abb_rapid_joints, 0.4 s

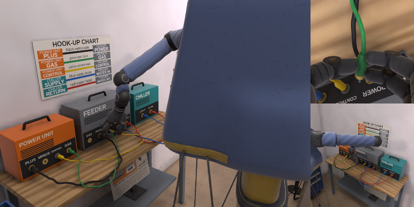R joints 81 56 -113 120 -56 -40 97, 659 -327 98, 38 -6 -92, 62 76 20, 9, tips 0 -18 158, 15 14 159, -15 14 160. Torso joints 874. Base. Camera -77 784 719, 36 -88 -31, -93 -38 -1
MoveAbsJ [81.3,56.2,-113.2,120.2,-55.7,-40.3,97.2], vmax, fine, tool0;
g_MoveTo 9.4;
Set_thumb [0.0,-17.9,158.0];
Set_index [15.2,13.6,159.3];
Set_middle [-15.2,14.5,159.9];
Set_torso [873.5];
Set_base [0.0,0.0,0.0];

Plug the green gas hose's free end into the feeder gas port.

MoveAbsJ [83.5,48.8,-114.2,113.2,-58.4,-32.1,85.3], vmax, fine, tool0;
g_MoveTo 0.0;
Set_thumb [0.0,-5.6,150.3];
Set_index [15.2,4.4,153.9];
Set_middle [-15.2,2.4,153.6];
